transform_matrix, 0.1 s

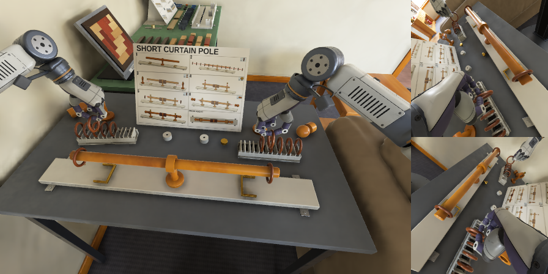R 555 -145 139, 0 -22 -98, 1 98 -22, 0, tips 18 36 106, 19 54 108, 7 45 63, -10 42 56, -22 41 51. L 567 407 140, -1 22 -97, -7 97 22, 0, tips 17 -36 106, 19 -54 108, 7 -45 62, -10 -41 57, -22 -42 51. Base. Camera 130 8 559, 69 7 -72, 10 -100 0
right matrix: -1.000 0.008 0.004 0.555 0.007 0.975 -0.222 -0.145 -0.005 -0.222 -0.975 0.139; gripper: 0.000; thumb: 0.018 0.036 0.106; index: 0.019 0.054 0.108; middle: 0.007 0.045 0.063; ring: -0.010 0.042 0.056; little: -0.022 0.041 0.051
left matrix: -0.998 -0.068 -0.015 0.567 -0.070 0.973 0.222 0.407 -0.001 0.223 -0.975 0.140; gripper: 0.000; thumb: 0.017 -0.036 0.106; index: 0.019 -0.054 0.108; middle: 0.007 -0.045 0.062; ring: -0.010 -0.041 0.057; little: -0.022 -0.042 0.051
base: 0.000 0.000 0.000

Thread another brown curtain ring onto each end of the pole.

right matrix: -1.000 0.007 -0.003 0.512 0.007 0.989 -0.146 -0.178 0.002 -0.146 -0.989 0.138; thumb: 0.018 0.041 0.103; index: 0.020 0.049 0.105; ring: -0.011 0.044 0.056; little: -0.021 0.041 0.052
left matrix: -1.000 -0.026 -0.009 0.520 -0.027 0.988 0.149 0.441 0.005 0.149 -0.989 0.138; thumb: 0.018 -0.042 0.103; index: 0.020 -0.048 0.105; middle: 0.007 -0.045 0.063; ring: -0.010 -0.043 0.056; little: -0.021 -0.041 0.051
